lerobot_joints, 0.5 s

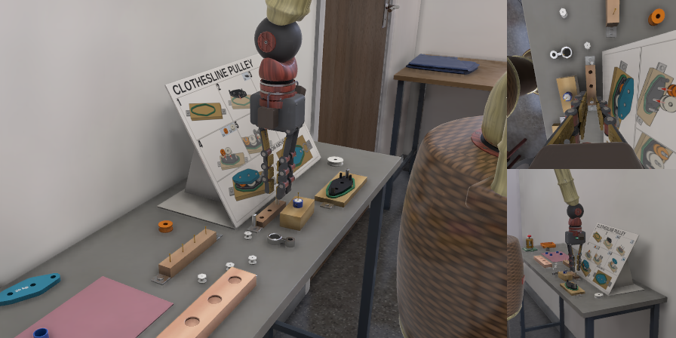R joints -20 12 47 103 0 19 -93, 435 145 838, -1 -1 -100, 92 39 -1, 18. Torso joints 266. Camera -269 751 1264, 73 -57 -39, -61 -79 0
{"j1.pos": -19.7, "j2.pos": 12.3, "j3.pos": 46.5, "j4.pos": 102.9, "j5.pos": -0.5, "j6.pos": 18.7, "j7.pos": -92.6, "grip.pos": 14, "t1.pos": 266.2}

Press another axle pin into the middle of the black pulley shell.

{"j1.pos": -19.7, "j2.pos": 13.6, "j3.pos": 47.3, "j4.pos": 102.2, "j5.pos": 0.6, "j6.pos": 17.2, "j7.pos": -93.6, "grip.pos": 14, "t1.pos": 266.2}
